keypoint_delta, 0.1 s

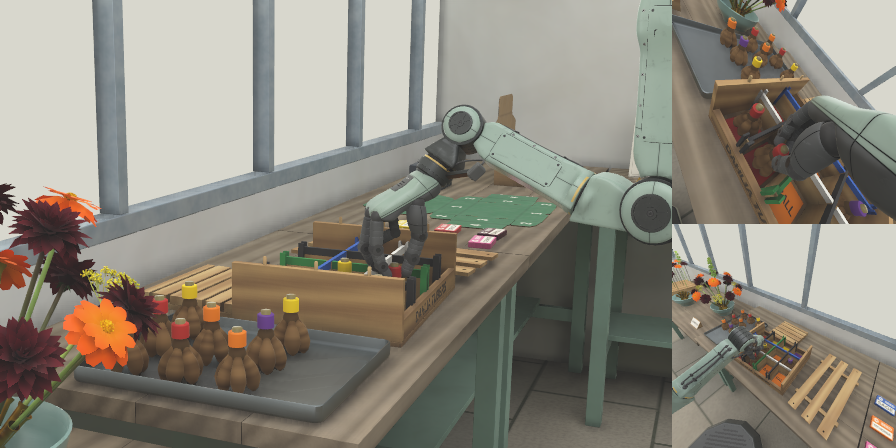R 104 379 1514, 0 100 0, -98 0 -18, 15, tips 19 37 149, 31 72 150, 8 71 149, -13 52 67. Base. Camera 467, 0 20 98, 100 -1 0

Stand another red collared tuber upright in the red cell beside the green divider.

R500501500505500501496500499t500499500i500502500m500502500r500500500 B500500500
